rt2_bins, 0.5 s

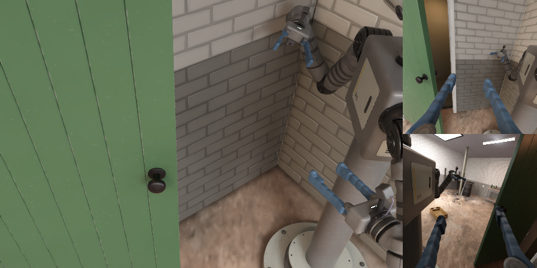R 308 -228 1160, 14 99 -7, 93 -10 36, 124. L 278 380 1211, 49 -86 -12, -87 -48 -10, 71. Camera 544 1014 1934, 5 -71 -70, -100 -9 2

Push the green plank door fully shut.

0 128 128 128 128 128 128 0 222 120 115 134 133 136 255
